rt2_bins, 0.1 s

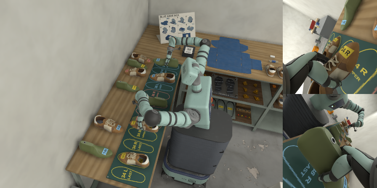R 385 -479 117, 20 0 -98, 0 100 0, 61, tips 13 5 105, 18 77 106, 4 79 105. L 396 268 117, -29 -1 -96, 0 -100 1, 55, tips 13 -7 105, 18 -74 106, 3 -74 106. Base. Camera 161 1136 1348, 19 -67 -72, -96 -29 1

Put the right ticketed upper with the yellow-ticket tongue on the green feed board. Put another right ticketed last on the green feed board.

0 128 128 119 128 128 128 109 128 128 128 128 128 128 128 128 128 127 128 120 128 128 128 128 128 128 128 128 128 128 128 128 128 128 128 128
